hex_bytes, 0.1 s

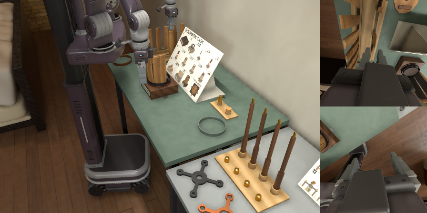R -92 575 988, 0 100 0, 4 0 -100, 94. L 46 675 1759, -1 100 0, 35 0 -94, 24. Base. Camera 1684, -2 60 80, 100 4 0

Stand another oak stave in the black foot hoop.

8008008008008008000007FE804825800800800BE7800800800
